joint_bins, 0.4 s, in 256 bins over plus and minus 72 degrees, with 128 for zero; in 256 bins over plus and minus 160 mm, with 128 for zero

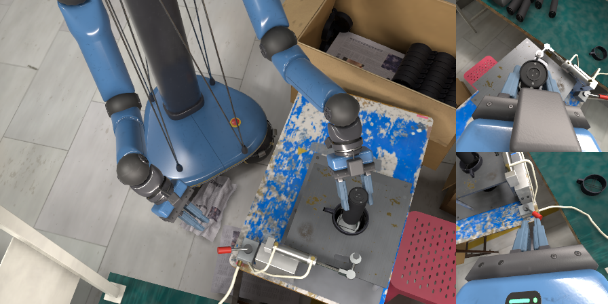R joints 11 19 105 28 -87 147, 647 -222 931, 61 35 -71, 50 -87 0, 12. L joints -5 43 72 11 -67 -13, 816 118 985, 71 -23 -66, -31 -95 0, 47. Torso joints 610. Camera 1080 -265 2092, -43 15 -89, 49 86 -9

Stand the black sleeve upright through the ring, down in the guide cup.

128 128 128 128 128 128 33 128 127 127 128 130 128 101 128
